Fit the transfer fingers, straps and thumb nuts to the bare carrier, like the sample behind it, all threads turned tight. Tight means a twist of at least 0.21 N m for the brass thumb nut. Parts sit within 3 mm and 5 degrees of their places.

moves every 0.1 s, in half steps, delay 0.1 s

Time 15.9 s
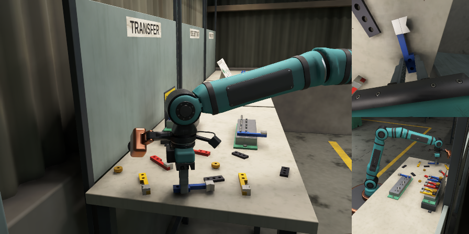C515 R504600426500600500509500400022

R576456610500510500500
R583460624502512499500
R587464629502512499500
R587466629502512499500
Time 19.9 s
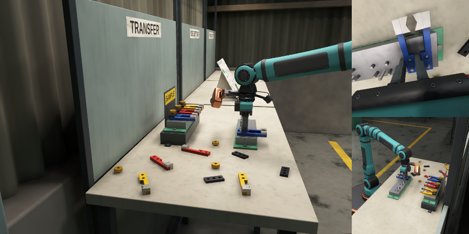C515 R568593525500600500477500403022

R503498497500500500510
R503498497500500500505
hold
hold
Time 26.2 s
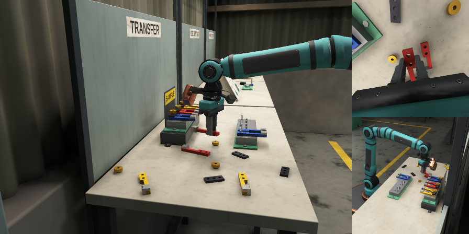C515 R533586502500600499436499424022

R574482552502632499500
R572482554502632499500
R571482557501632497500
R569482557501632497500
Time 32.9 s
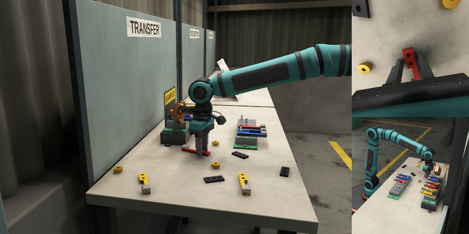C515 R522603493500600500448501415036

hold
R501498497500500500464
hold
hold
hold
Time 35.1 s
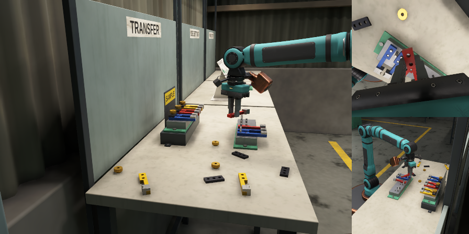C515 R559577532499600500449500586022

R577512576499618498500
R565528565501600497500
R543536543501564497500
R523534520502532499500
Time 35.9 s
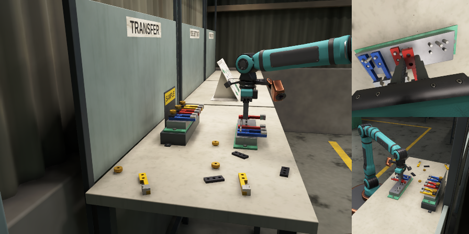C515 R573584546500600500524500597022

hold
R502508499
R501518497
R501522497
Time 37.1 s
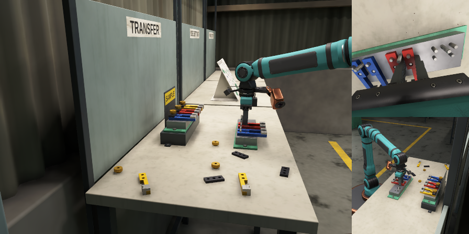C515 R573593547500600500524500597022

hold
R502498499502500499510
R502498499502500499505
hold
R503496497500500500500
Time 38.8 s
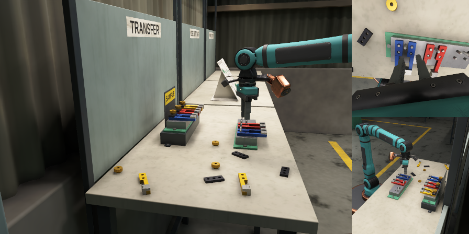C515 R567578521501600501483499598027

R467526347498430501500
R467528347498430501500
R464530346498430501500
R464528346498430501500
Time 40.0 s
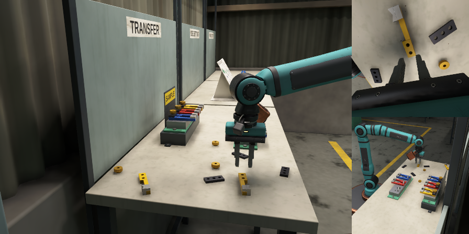C515 R549594445501600501402501517027

hold
hold
hold
hold
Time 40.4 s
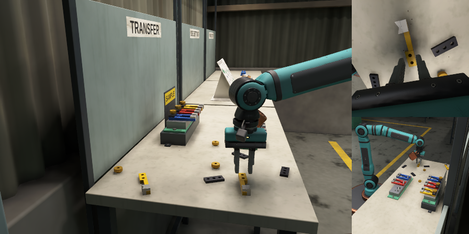C515 R548596441501600500401501511027

R502500499
R503500501
R503502501
hold
hold
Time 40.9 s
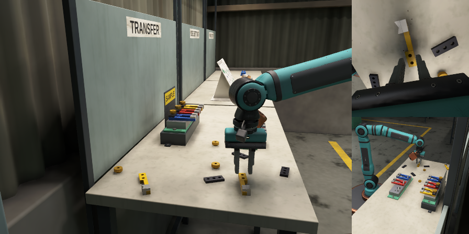C515 R548596441501600500401501511027

hold
R503514501500500500509
R503530501500498500500
R503536501
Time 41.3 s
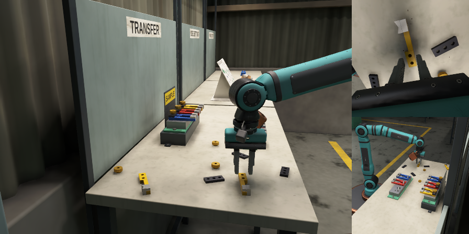C515 R548597441500600500401500511035

R501526502
R503514501
hold
hold
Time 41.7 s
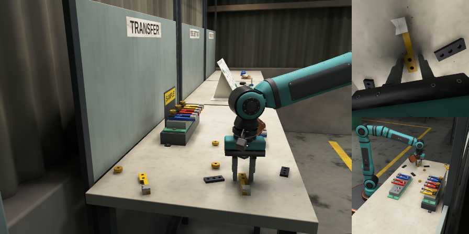C515 R548603441501600500401501510036

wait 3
R500496500
hold
hold
R502496499
hold
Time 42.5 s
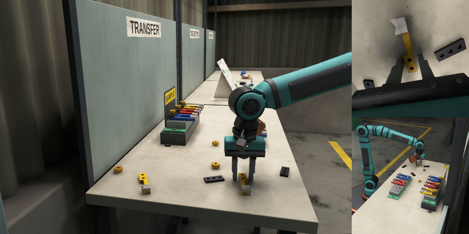C515 R548603441501600500401501510036

hold
hold
R503498501501500502464
hold
hold
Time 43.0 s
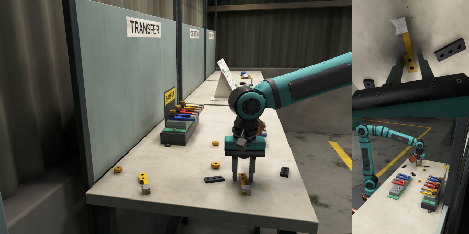C515 R548603441500600500401500510030

hold
R503488501
R503472501
R509454527500490500500
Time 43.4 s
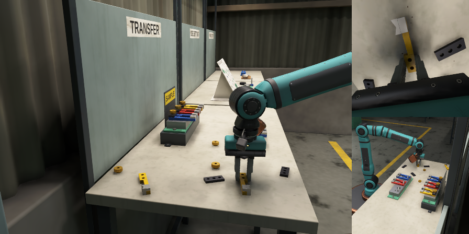C515 R548602441500600501401500510021

R518444568498476501500
R527442609498462501500
R534444634500456500500
R537450644502452499500
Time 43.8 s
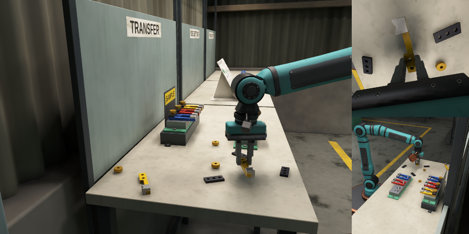C515 R551593454500600499400500495022

R538458648502450499500
R539462649502448499500
R539464651502448499500
R539466651503448501500
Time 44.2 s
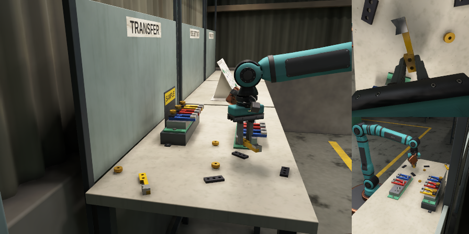C515 R557586480500600500407500464022

R539470651500448500500
R539470651500448500500
R540472653502446499500
R540476653502446499500
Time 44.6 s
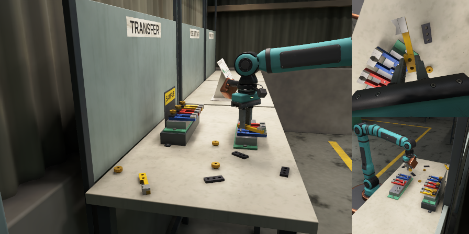C515 R564581507500600499423500437022

R540480653502446499500
R540484653502448499500
R540488653502448499500
R539496649502448499500
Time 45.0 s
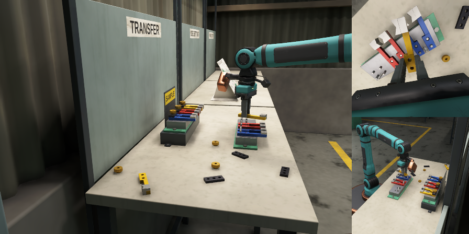C515 R570578534500600500447500415022

R539510643500450500500
R532524616500460500500
R520536573500474500500
R509532533
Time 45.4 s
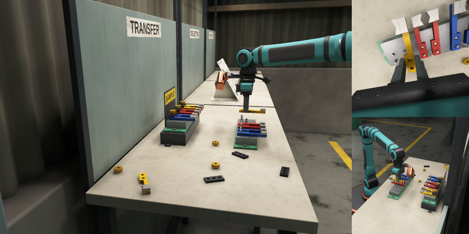C515 R576580557500600499473499404022

R505520509502496499500
hold
hold
hold
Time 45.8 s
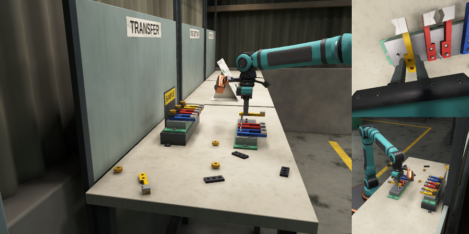C515 R577584560500600500476500403022

hold
R501496497
R501496496
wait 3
R501508497
R501518497
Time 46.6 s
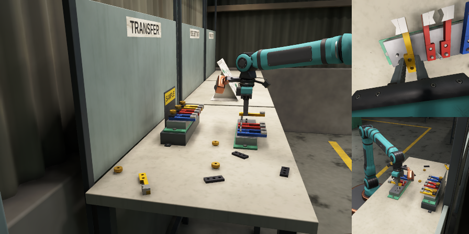C515 R576584560500600500476500403022

R501522497
R502518499
R502516499
R502518499
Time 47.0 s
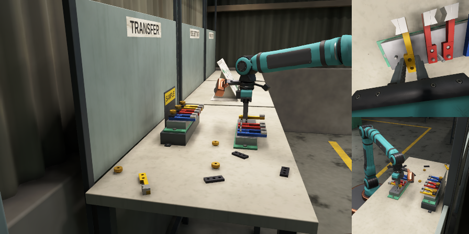C515 R576588560500600500476500403022

R502522499
R501520497
R501512497
hold
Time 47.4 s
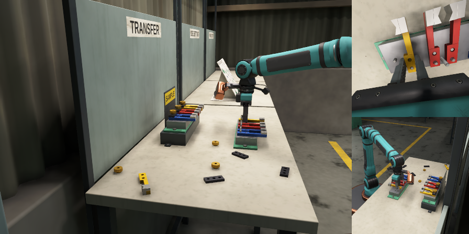C515 R576592560500600500476500403022

hold
R502498499500500500511
hold
hold
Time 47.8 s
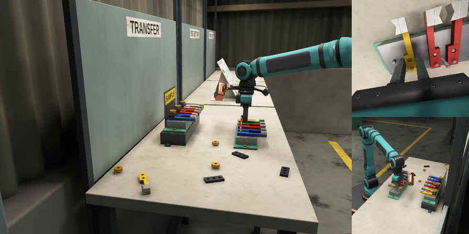C515 R576593560500600500476500403032

hold
R503494497
R503480497
R501458497
R501418497
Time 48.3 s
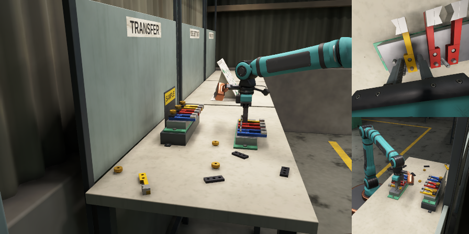C515 R576592559500600500476500403033

R495394491500502500500
R465412457500510500500
R431454417500522500500
R405492390500530500500
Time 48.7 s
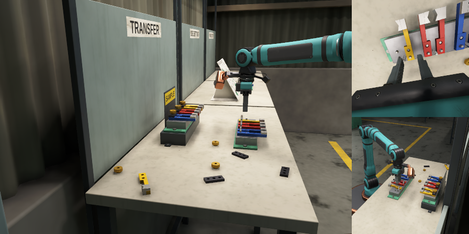C515 R575577558500600500474500403033

R398508382500532500500
R397514380500532500500
R397516380501532502500
R397516380499532503500
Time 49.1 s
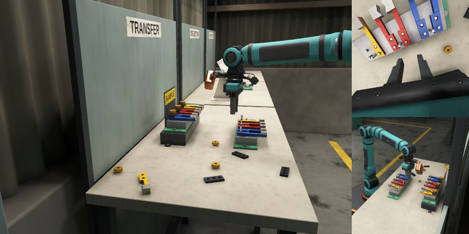C515 R557577538501600501457501410033

R397518380499532503500
R396518381498532501500
R396520381498532501500
R397518380498532501500
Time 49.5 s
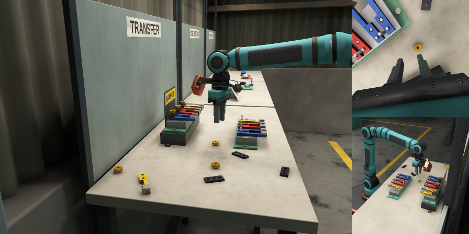C515 R539580517501600501440501420033

R397520380499532503500
R397520380501532502500
R398520382500532500500
R398520382498532501500
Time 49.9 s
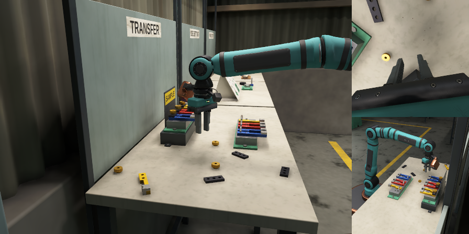C515 R520584496500600501426501433033

R396520383498532501500
R397522380499532503500
R397522380500530500500
R398522382498530501500
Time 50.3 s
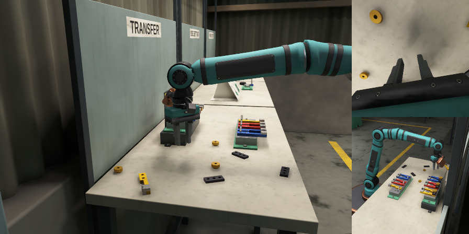C515 R502588476501600501414501449033

R399524384498530501500
R402526387499530503500
R411524395501528502500
R431522417500522500500
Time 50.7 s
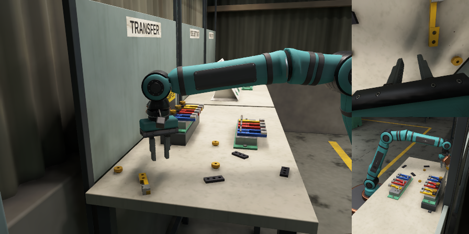C515 R484592455500600500406501466033

R454518444498516501500
R476510472
hold
hold
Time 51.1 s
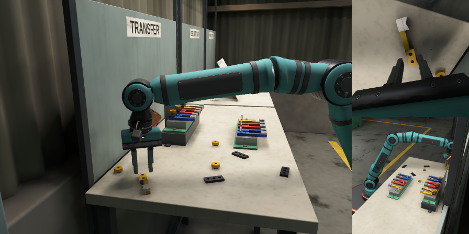C515 R474596443500600500403500477033

hold
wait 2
R503498501
hold
hold
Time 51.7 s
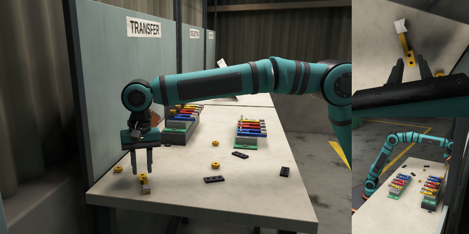C515 R473596443500600500403500477033

R503496501
hold
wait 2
R504516499500500500503
R504534499
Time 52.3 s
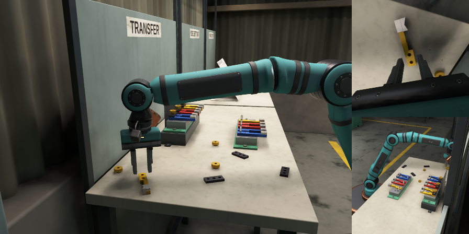C515 R473596443500600500403500477033

R504538499
R502528499
hold
hold
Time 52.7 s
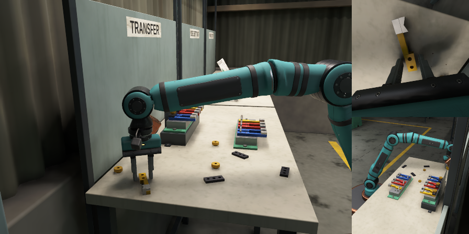C515 R474602443500600500403500477036

hold
R502498499500500500464
hold
hold
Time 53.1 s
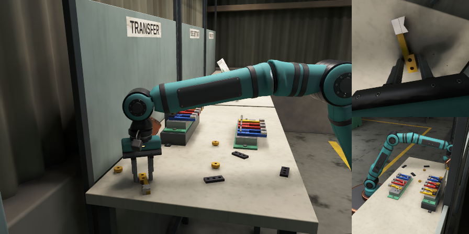C515 R474603443500600500403500477023

hold
R502496499
R503482501
R509468508500498500500
R533458537500492500500
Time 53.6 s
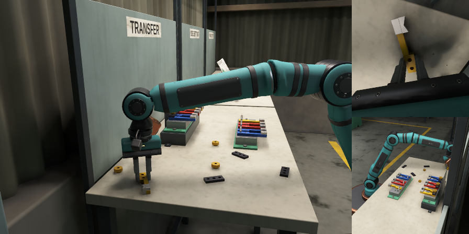C515 R474602443500600500403500477022

R563456570500482500500
R585458598500476500500
R598460613500472500500
R601466616500472500500
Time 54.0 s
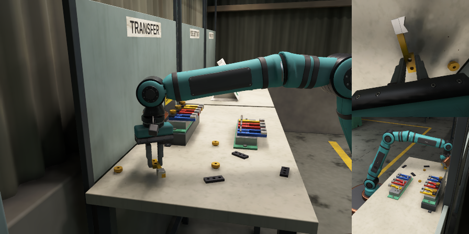C515 R484595456500600500406500467022

R602468618500470500500
R602468618500470500500
R602470618502470499500
R604470617502470499500
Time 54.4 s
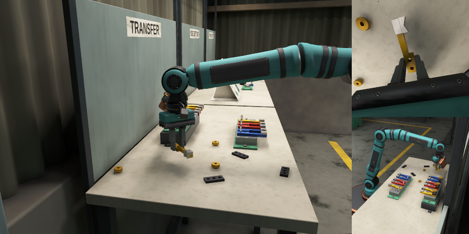C515 R502590477500600499414500450022

R604472617502470499500
R604472617500470500500
R602472618500470500500
R602474618502470499500
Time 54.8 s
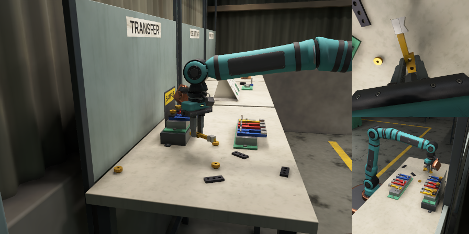C515 R520586498500600499424499435022

R602474618502470499500
R604476619502470499500
R604476619502470499500
R604478619502470499500
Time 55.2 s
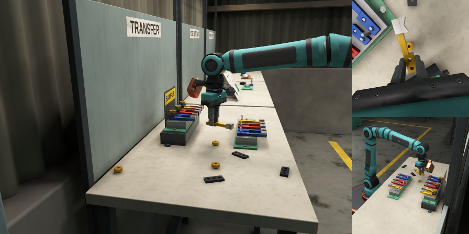C515 R537582519500600500438499422022

R603480620502470499500
R603482620499470498500
R604484619499470498500
R604488619501470497500
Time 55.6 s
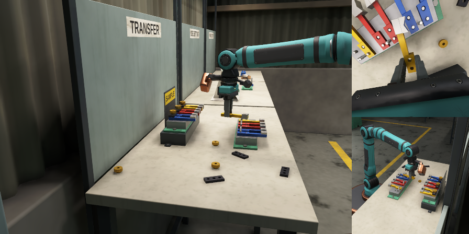C515 R555579541500600499454499411022

R604494619502470499500
R598504613502472499500
R588514602502474499500
R561526570502482499500
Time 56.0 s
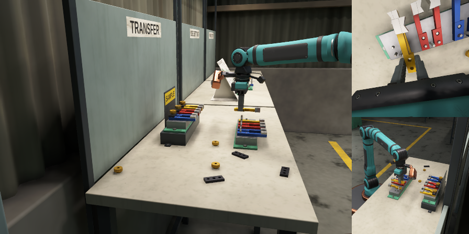C515 R573579561499600499470499405022

R536532539
R515524514
hold
hold
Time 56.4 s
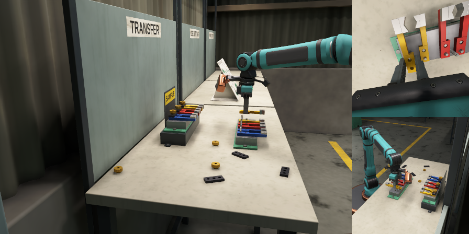C515 R579584569500600500476500403022

hold
R499508498499498498500
R499518498
R499522498
R501518497
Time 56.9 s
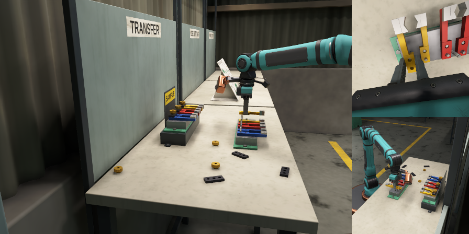C515 R579586569500600500477500403022

R503516497
R502518499
R502522499
R502520499
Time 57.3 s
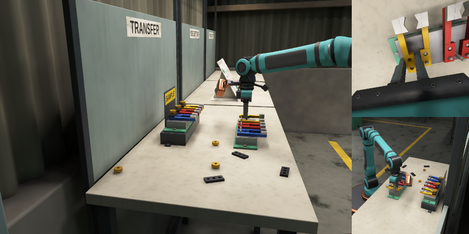C515 R579590568500600500477500403022

hold
R502504499
hold
hold
